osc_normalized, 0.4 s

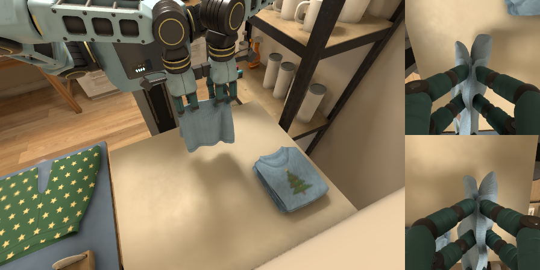R 379 9 276, 0 0 -100, -99 15 0, 1, tips 20 -3 131, 19 13 131, -19 18 129, -19 0 129. L 394 112 276, 0 -1 -100, 99 -15 0, 2, tips 18 8 130, 19 -10 131, -19 -12 132, -19 6 131. Base. Camera 749 -103 643, -58 24 -78, 46 88 -7

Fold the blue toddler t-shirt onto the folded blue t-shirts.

[0.000, 0.000, 0.000, 0.000, 0.000, 0.000, 1.00, 0.000, 0.000, 0.000, 0.000, 0.000, 0.000, 0.000, 0.000, 0.000, 0.000, 0.000, 0.000, -0.002, -0.001, 0.001, 0.000, 0.000, 0.000, 1.00, 0.000, 0.000, 0.000, 0.000, 0.000, 0.000, 0.000, 0.000, 0.000, 0.000, 0.000, 0.000, 0.066, 0.086, 0.011]
